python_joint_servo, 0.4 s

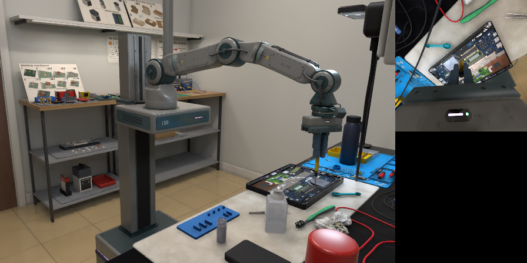R joints -7 72 -5 39 5 69 -145, 776 66 135, 2 1 -100, -53 -85 -2, 10. Torso joints 560. Base. Camera 1150 -848 409, -69 69 -23, 70 71 2
arm.servo_j([-0.117, 1.251, -0.087, 0.675, 0.095, 1.198, -2.527])
arm.gripper.move(0.010)
torso.move(0.560)
base.move(0.000, 0.000, 0.000)

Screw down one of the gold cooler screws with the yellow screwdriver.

arm.servo_j([-0.119, 1.251, -0.087, 0.682, 0.095, 1.190, -2.525])
arm.gripper.move(0.000)
